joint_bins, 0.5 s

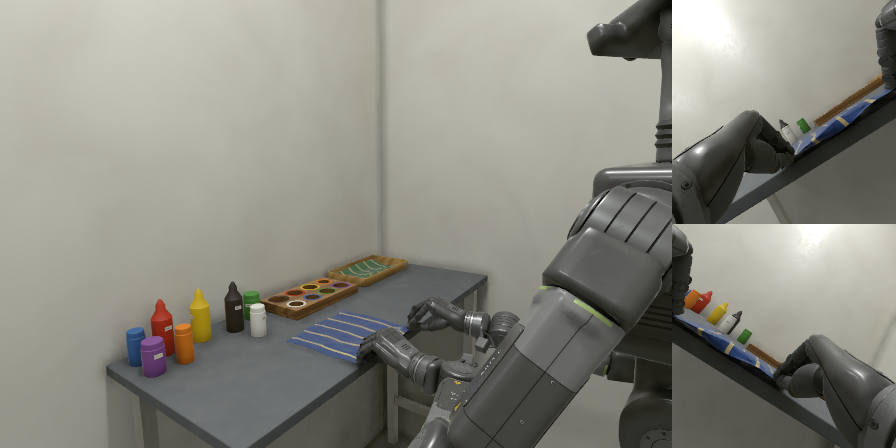R joints -3 5 -16 103 -19 -4 23, 507 -85 23, 81 22 -55, 53 14 83, 0, tips 13 44 124, 22 47 125, 2 51 126, -13 47 122, -28 49 110. L joints 25 35 -71 107 -63 -66 100, 484 110 22, 83 -1 -55, -55 1 -83, 0, tips 15 -40 126, 22 -48 125, 4 -48 126, -13 -47 122, -28 -49 109. Torso joints 322. Base. Camera -66 754 448, 70 -70 -16, -71 -70 -3

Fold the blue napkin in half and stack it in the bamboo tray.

131 132 125 135 131 117 129 0 128 128 128 128 128 128 128 128 128 128 128 128 128 128 128 130 130 131 135 137 129 119 0 129 123 125 128 131 127 128 130 127 128 128 128 128 128 128 128 128 128 128
